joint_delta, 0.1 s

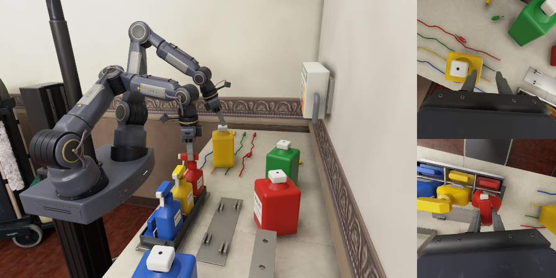R joints -87 82 -86 98 63 82 156, 385 55 207, 0 0 -100, -27 96 0, 23. L joints -19 7 -31 115 -31 36 27, 437 343 252, 35 13 -93, 35 -94 0, 43. Torso joints 584. Base. Camera 707 -747 593, -28 89 -35, 96 28 -4

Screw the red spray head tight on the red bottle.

R500500500500500500500523 B500500500
